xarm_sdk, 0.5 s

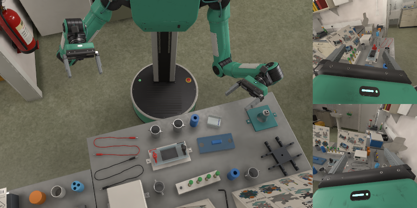R 527 -317 473, 93 29 -21, 35 -88 32, 110. L 574 313 322, 59 -79 -14, -78 -52 -35, 110. Camera 1096 -9 1361, -44 -2 -90, -1 100 -2
right.set_servo_cartesian([527.3, -317.1, 473.1, 123.8, -67.5, 75.5])
right.set_gripper_position(850)
left.set_servo_cartesian([574.3, 312.5, 322.0, -112.0, -67.8, -122.7])
left.set_gripper_position(850)

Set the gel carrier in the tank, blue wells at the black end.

right.set_servo_cartesian([527.6, -317.7, 473.7, 123.6, -67.5, 75.6])
left.set_servo_cartesian([570.1, 305.0, 285.0, -131.9, -66.6, -112.3])
left.set_gripper_position(618)
